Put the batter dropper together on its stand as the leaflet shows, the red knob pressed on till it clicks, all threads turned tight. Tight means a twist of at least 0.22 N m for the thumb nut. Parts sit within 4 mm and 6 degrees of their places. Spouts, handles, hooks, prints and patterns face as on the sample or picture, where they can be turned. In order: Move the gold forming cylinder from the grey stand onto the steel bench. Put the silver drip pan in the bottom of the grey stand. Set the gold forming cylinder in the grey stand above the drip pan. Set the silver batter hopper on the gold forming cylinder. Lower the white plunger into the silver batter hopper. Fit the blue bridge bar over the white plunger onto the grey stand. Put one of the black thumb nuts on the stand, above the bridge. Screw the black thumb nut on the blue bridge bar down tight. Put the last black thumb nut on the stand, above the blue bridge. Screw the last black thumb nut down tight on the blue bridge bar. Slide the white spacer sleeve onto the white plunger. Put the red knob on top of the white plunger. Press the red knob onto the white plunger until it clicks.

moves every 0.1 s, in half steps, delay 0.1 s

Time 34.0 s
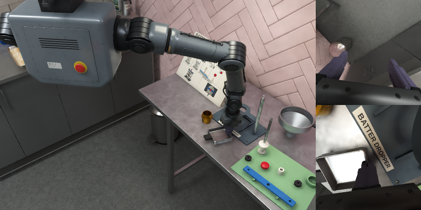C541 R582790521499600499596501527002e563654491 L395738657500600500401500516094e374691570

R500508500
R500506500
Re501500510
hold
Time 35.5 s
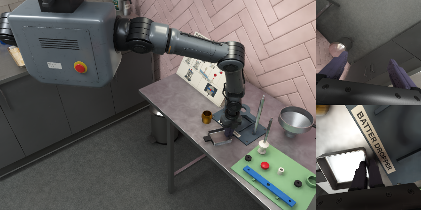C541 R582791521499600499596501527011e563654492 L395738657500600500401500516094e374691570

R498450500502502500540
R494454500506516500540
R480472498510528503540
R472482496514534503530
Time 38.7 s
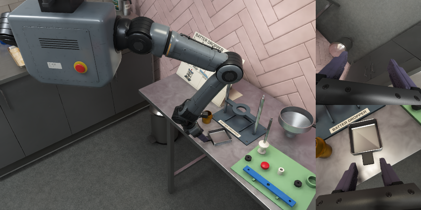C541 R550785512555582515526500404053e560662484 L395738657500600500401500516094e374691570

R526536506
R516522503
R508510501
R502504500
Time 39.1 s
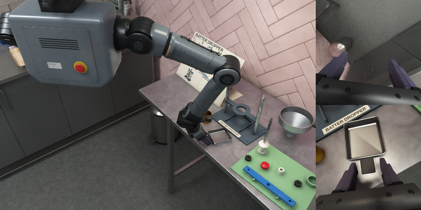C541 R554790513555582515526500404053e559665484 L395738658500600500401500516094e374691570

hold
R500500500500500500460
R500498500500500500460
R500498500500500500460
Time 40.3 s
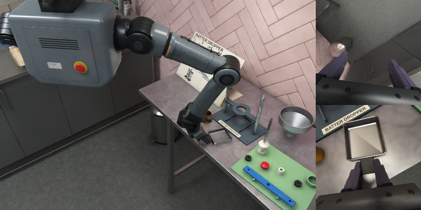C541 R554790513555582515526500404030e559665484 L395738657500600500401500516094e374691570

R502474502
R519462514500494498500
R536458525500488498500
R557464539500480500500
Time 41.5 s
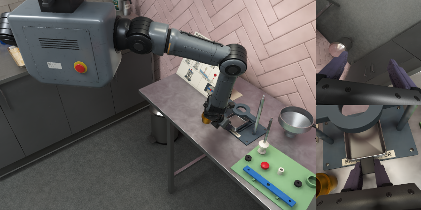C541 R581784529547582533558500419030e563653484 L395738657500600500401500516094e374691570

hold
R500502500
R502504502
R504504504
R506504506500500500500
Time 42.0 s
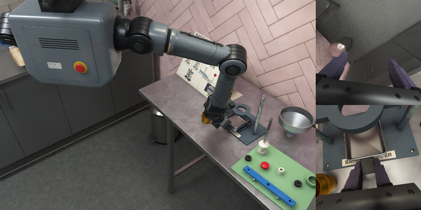C541 R581785530546582533558500419030e563654485 L395738657500600500401500516094e374691570

R506506504
R506506502
R508506503
R508506503
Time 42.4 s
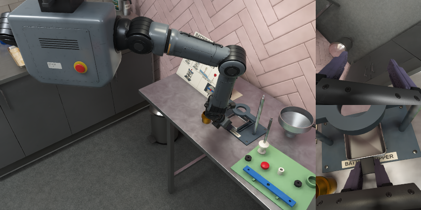C541 R582786531546582533558500419030e563655485 L395738657500600500401500516094e374691570

R506506506
R506506506
R506506504
R508504505
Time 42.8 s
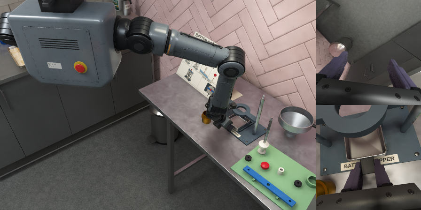C541 R584788532546583533558500419030e562656486 L395738657500600500401500516094e374691570

R508504505
R508502505
R506500504
R506498504
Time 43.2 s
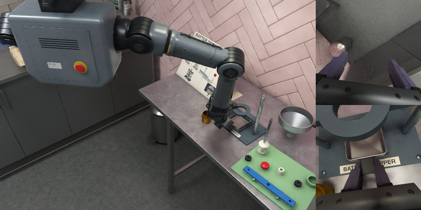C541 R585788533546582533558500419030e562657486 L395738657500600500401500516094e374691570

R506500504
R508500505
R506500504e501498508
hold
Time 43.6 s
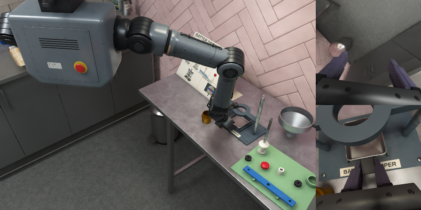C541 R587788533546582533558500419030e562657487 L395738657500600500401500516094e374691570

hold
hold
R502498500500500500500
hold
hold
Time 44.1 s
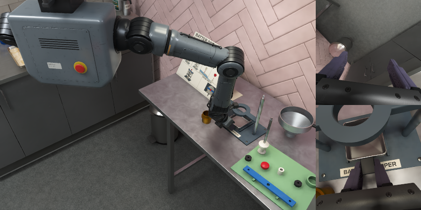C541 R587788533546583532558500418030e562657487 L395738657500600500401500516094e374691570

hold
R502500502500500500517
hold
hold
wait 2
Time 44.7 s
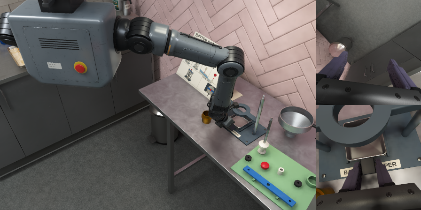C541 R587788534546582532557500418047e562657487 L395738658500600500401500516094e374691570

hold
hold
hold
R489482491
R477460486500498502526
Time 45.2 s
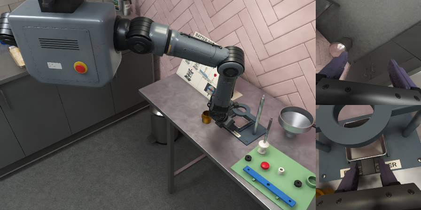C541 R586787533546583532558500418047e563655487 L395738658500600500401500516094e374691570

R464442493495490508500
R449434508489484513500
R436438527487480515500
R427450540487478517500
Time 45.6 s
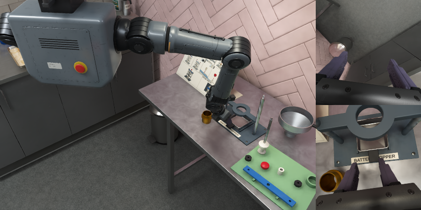C541 R575773534536588531566500425062e565642483 L395738657500600500401500516094e374691570

R420464550485480517500
R424474552485480515500
R436490547487484513500
R453502534489488509500
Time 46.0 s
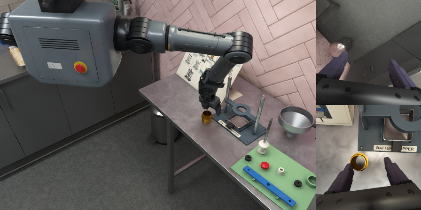C541 R559768545522594526576500435073e566641485 L395738658500600500401500516094e374691570

R474504518
R492502505498498502500
hold
hold
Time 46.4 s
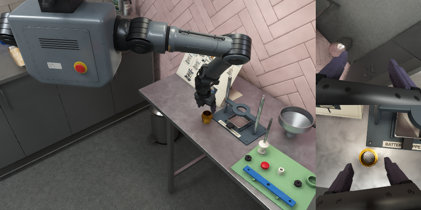C541 R556768547519595524578500437073e566643486 L395738657500600500401500516094e374691570

hold
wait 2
R500502502
hold
hold
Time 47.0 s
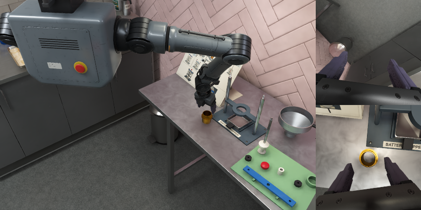C541 R556769547519595524578500437073e566643487 L395738658500600500401500516094e374691570

hold
R504516502
R506534506
R507548511
R509552513
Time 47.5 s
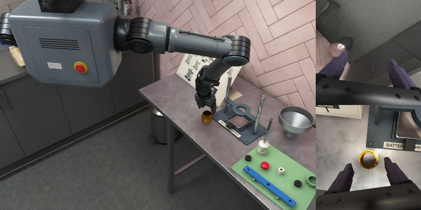C541 R557773549519595524578500437073e565648489 L395738657500600500401500516094e374691570

R507542509
R506528504
R504512502
hold
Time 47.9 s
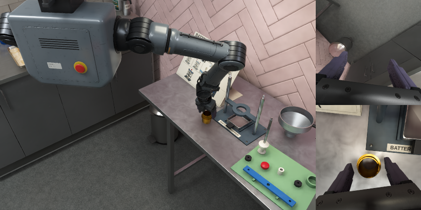C541 R558782550519595524578500437073e563654491 L395738657500600500401500516094e374691570

R500500500
R502500500500500500460
R500500500500500500460
R500500500500500500460
R500500500
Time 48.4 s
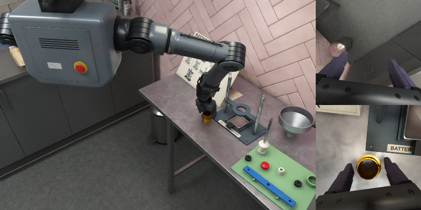C541 R558782550519595524578500437057e563654491 L395738657500600500401500516094e374691570

R500500500500500500460
R500500500500500500490
R500500500500500500490
R500500500500500500490
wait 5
R500486500
R502470500
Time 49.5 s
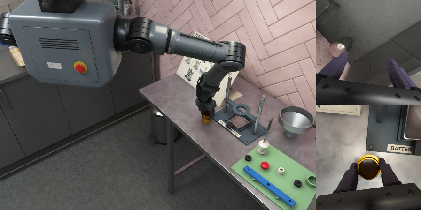C541 R558782550519595524578500437050e564653491 L395738657500600500401500516094e374691570

R514448499
R526432496
R541420493
R553418492
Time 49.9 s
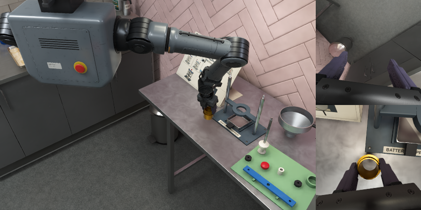C541 R562770550519595524578500437050e566642486 L395738657500600500401500516094e374691570

R565420493
R571428490
R579438488500502500500
R587448489
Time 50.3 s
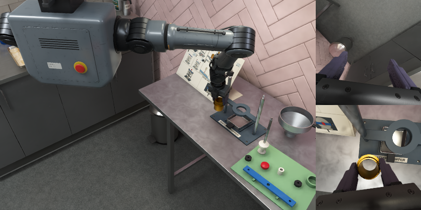C541 R576753547519595524578500437050e566629480 L395738657500600500401500516094e374691570

R593472489
R593496487500500498500
R575516488
R551524490
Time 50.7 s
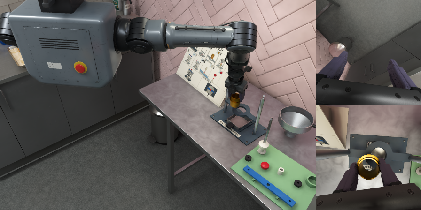C541 R596749545519595524577500437050e566629480 L395738657500600500401500516094e374691570

R525518494
hold
hold
R500498500
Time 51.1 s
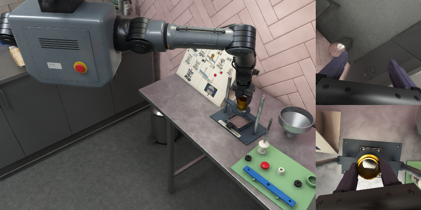C541 R601753544520595523577500437050e566631481 L395738657500600500401500516094e374691570

hold
R500502500
R498506500
R498508500
R500508500
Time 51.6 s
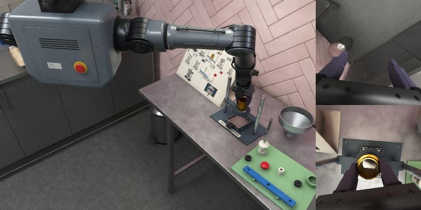C541 R600754544519595523577500437050e566632481 L395738657500600500401500516094e374691570

R502508500
R502508500
R502508500
R500508500
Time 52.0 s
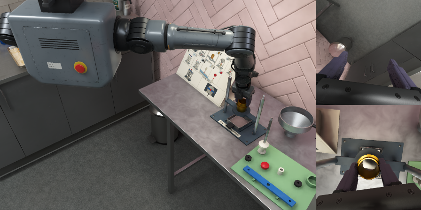C541 R601756544519595523577500437050e566633482 L395738657500600500401500516094e374691570

R500508500
R500506500
R500502500
hold
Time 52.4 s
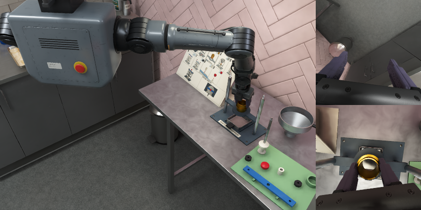C541 R600758544519595523577500437050e566635483 L395738657500600500401500516094e374691570

hold
hold
hold
R502496502
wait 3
R500504500
R502512500
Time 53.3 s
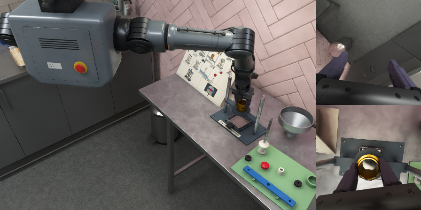C541 R601758544519595523577500437050e566635483 L395738657500600500401500516094e374691570

R500518498
R500520500
R500516500
R502512500500500500516
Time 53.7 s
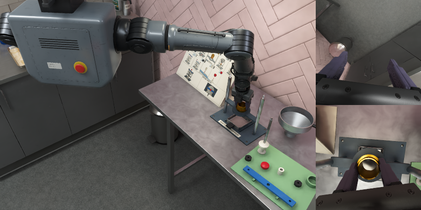C541 R601762544519595524577500437050e566638484 L395738657500600500401500516094e374691570

hold
hold
hold
hold
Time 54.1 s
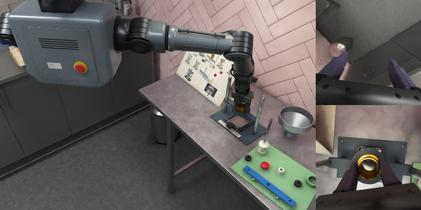C541 R601763544519595524577500437061e566639484 L395738657500600500401500516094e374691570

hold
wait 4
R498500498
hold
hold
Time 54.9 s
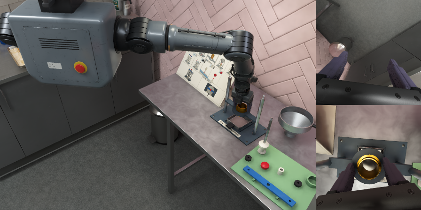C541 R601763544519595524577500437066e566638484 L395738657500600500401500516094e374691570

hold
R494480496
R491456491
R495432490
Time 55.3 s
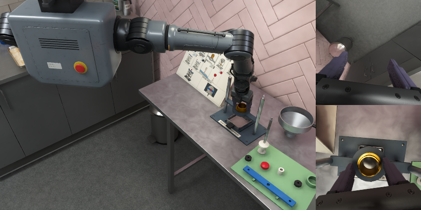C541 R600759543519595524577500437066e566634482 L395738657500600500401500516094e374691570

R496416494
R498408498e491442459
R498408500
R500408502
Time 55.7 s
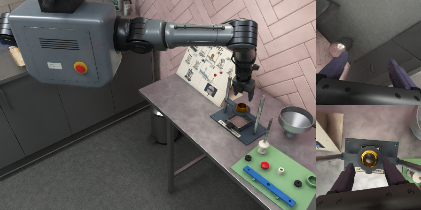C541 R599739542520595524577500437066e564622474 L395738657500600500401500516094e374692570

R500408502
R502408502
R502412500
R502426500
